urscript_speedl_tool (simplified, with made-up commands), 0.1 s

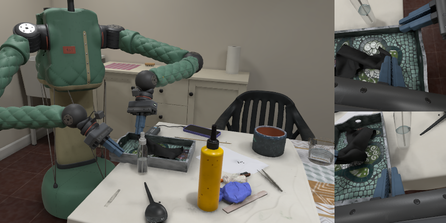R -159 474 939, 80 57 -19, -24 0 -97, 7. L -96 430 1025, -9 84 -54, -86 21 46, 2. Camera 514, 1 32 95, 100 -3 0

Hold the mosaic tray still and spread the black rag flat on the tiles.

right: speedl(in_tool([0.000, 0.000, 0.000, 0.00, 0.00, 0.00]), a=5)
right: rq_move(245)
left: speedl(in_tool([-0.033, 0.088, 0.071, 0.23, -0.07, -0.11]), a=5)
left: rq_move(253)
